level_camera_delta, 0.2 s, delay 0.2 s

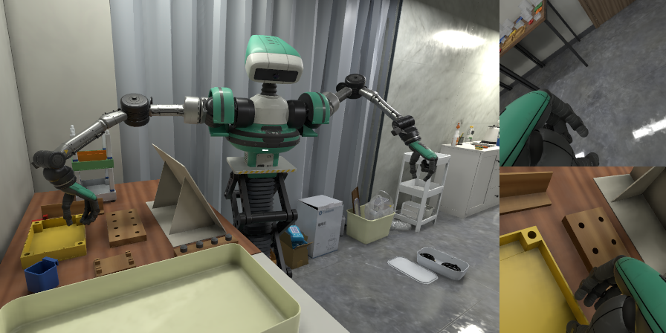R -535 406 798, -12 97 -19, 49 22 84, 26, tips 15 27 124, 21 67 125, 4 67 125, -12 68 122, -28 70 109. L 674 274 1012, -1 100 0, -64 0 77, 11, tips 15 -28 124, 16 -65 125, 6 -43 74, -10 -41 66, -21 -39 60. Base. Camera 479, 1 25 97, 100 -4 0

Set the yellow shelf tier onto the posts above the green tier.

R497500520498536501499t500500500i500500500m500500500r500500500l500501500 L500500500500500500501i500500500m500500500r500500500l500500500 B500500500
